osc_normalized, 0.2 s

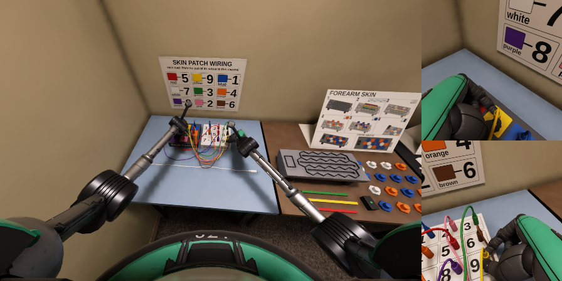R 565 -94 58, 38 52 -77, 77 -63 -4, 0, tips 14 36 124, 18 57 126, 7 44 66, -10 42 58, -22 40 52. L 673 144 57, 47 -36 -81, -56 -83 5, 0, tips 14 -37 124, 16 -58 126, 7 -44 65, -10 -42 58, -21 -41 53. Base. Head 0 49. Camera 89 0 618, 64 0 -77, 0 -100 0

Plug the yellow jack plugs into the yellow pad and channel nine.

[-0.008, -0.012, 0.015, 0.000, 0.000, 0.000, 0.84, -0.007, -0.051, 0.007, -0.013, 0.064, 0.004, 0.000, -0.008, 0.023, 0.000, -0.002, 0.015, -0.001, -0.001, 0.014, -0.010, 0.006, 0.019, 0.000, 0.000, 0.000, 0.84, 0.001, 0.056, 0.010, -0.009, -0.054, 0.009, 0.000, 0.003, 0.023, 0.000, 0.008, 0.034, 0.001, 0.008, 0.027, 0.000, 0.000, 0.000, 0.000, 0.000]
